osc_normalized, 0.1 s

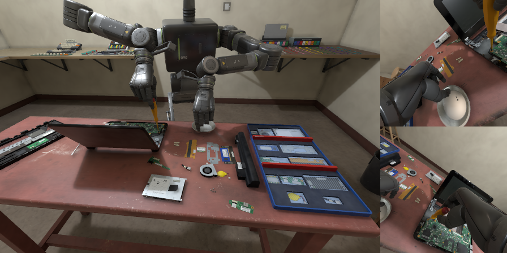R 521 -213 139, 4 10 -99, 97 -25 1, 7, tips 16 31 125, 15 61 126, 7 45 63, -10 43 56, -22 41 51. L 550 -47 43, 0 0 -100, -94 34 0, 9, tips 15 -30 125, 15 -64 126, 6 -43 75, -10 -40 66, -21 -39 60. Base. Camera 1098 -164 399, -83 12 -54, 16 99 -2

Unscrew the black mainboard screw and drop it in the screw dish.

[0.003, 0.001, 0.000, -0.002, 0.003, 0.233, 1.00, 0.000, 0.000, 0.000, 0.000, 0.000, 0.000, 0.000, 0.000, 0.000, 0.000, 0.000, 0.000, 0.000, 0.000, 0.000, 0.000, 0.000, 0.000, 0.000, 0.000, 0.000, 0.81, 0.000, 0.000, 0.000, 0.000, 0.000, 0.000, 0.000, 0.000, 0.000, 0.000, 0.000, 0.000, 0.000, 0.000, 0.000, 0.000, 0.000, 0.000]
